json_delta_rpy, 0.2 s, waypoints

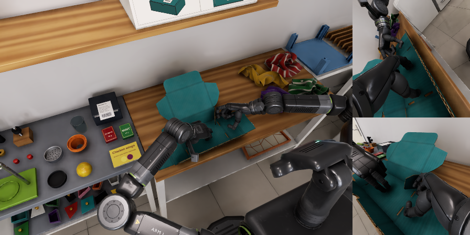R 521 -44 28, -15 62 -77, 94 34 9, 28, tips 16 17 107, 16 77 107, 6 44 75, -10 41 66, -21 39 60. L 489 93 18, 22 -2 -98, -3 100 -3, 71, tips 15 -3 124, 24 -89 125, 6 -89 125, -10 -40 66, -22 -39 60. Base. Camera 96 376 833, 54 -25 -81, -40 -92 1

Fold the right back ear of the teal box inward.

{"right": {"position": {"x": 6.0, "y": 31.1, "z": -8.4}, "rotation": {"roll": 0.0, "pitch": 0.0, "yaw": -8.5}, "thumb": {"thumb_x": 0.0, "thumb_y": -0.2, "thumb_z": 0.0}, "index": {"index_x": 0.4, "index_y": 0.5, "index_z": 0.2}, "middle": {"middle_x": 0.0, "middle_y": 0.0, "middle_z": 0.1}, "ring": {"ring_x": -0.1, "ring_y": 0.4, "ring_z": 0.0}, "little": {"little_x": -0.5, "little_y": 0.1, "little_z": 0.0}}, "left": {"position": {"x": 0.0, "y": 0.7, "z": -11.4}, "rotation": {"roll": -0.2, "pitch": 0.4, "yaw": -0.2}, "grip": 0.70, "thumb": {"thumb_x": 3.0, "thumb_y": -3.9, "thumb_z": 0.9}, "index": {"index_x": 0.4, "index_y": -0.6, "index_z": 0.2}, "middle": {"middle_x": 0.0, "middle_y": -0.3, "middle_z": 0.3}, "ring": {"ring_x": 0.0, "ring_y": 0.0, "ring_z": -0.6}, "little": {"little_x": 0.7, "little_y": 0.0, "little_z": -0.1}}, "base": {"forward": 0.1, "left": 0.0, "turn_left": 0.0}}
